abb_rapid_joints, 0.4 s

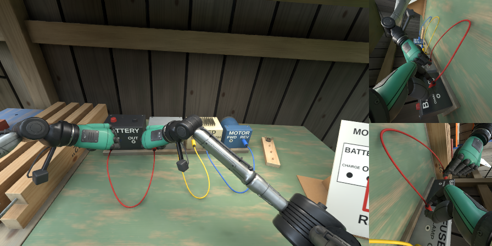R joints 53 27 -37 93 48 -60 -55, 652 -88 65, 61 -13 -78, 20 98 0, 4, tips 15 33 124, 16 60 125, 7 45 65, -10 42 58, -22 41 52. L joints 74 38 -62 84 94 -47 -88, 652 53 98, 66 -20 -72, 25 97 -4, 4, tips 15 -34 124, 16 -60 125, 7 -44 65, -10 -42 58, -22 -41 52. Torso joints 195. Base. Head -18 21. Camera 173 -29 464, 81 -29 -52, -30 -95 6
T_ROB_R: MoveAbsJ [52.9,27.4,-37.2,93.1,48.2,-60.0,-54.7], vmax, fine, tool0;
T_ROB_R: g_MoveTo 4.1;
T_ROB_R: Set_thumb [15.3,33.1,124.4];
T_ROB_R: Set_index [15.7,59.7,125.4];
T_ROB_R: Set_middle [6.8,44.6,64.9];
T_ROB_R: Set_ring [-10.4,42.0,58.1];
T_ROB_R: Set_little [-21.6,41.2,52.3];
T_ROB_L: MoveAbsJ [74.0,37.5,-61.8,84.0,94.3,-47.1,-87.9], vmax, fine, tool0;
T_ROB_L: g_MoveTo 3.6;
T_ROB_L: Set_thumb [15.4,-33.6,124.2];
T_ROB_L: Set_index [15.7,-60.3,125.3];
T_ROB_L: Set_middle [6.8,-44.0,64.6];
T_ROB_L: Set_ring [-10.3,-42.0,57.9];
T_ROB_L: Set_little [-21.9,-41.4,52.4];
Set_torso [194.6];
Set_base [0.0,0.0,0.0];
Set_head [-18.1,21.0];

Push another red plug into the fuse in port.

T_ROB_R: MoveAbsJ [53.4,27.0,-37.4,93.1,47.2,-60.1,-53.9], vmax, fine, tool0;
T_ROB_R: g_MoveTo 0.6;
T_ROB_R: Set_thumb [15.3,42.1,121.4];
T_ROB_R: Set_index [16.7,51.6,122.4];
T_ROB_R: Set_middle [6.8,44.6,62.7];
T_ROB_R: Set_ring [-10.4,43.0,56.1];
T_ROB_R: Set_little [-21.0,40.4,52.0];
T_ROB_L: g_MoveTo 0.0;
T_ROB_L: Set_thumb [15.8,-39.9,122.3];
T_ROB_L: Set_index [16.5,-53.9,123.7];
T_ROB_L: Set_middle [6.7,-44.6,64.2];
T_ROB_L: Set_ring [-10.4,-41.9,57.9];
T_ROB_L: Set_little [-21.0,-41.5,51.8];
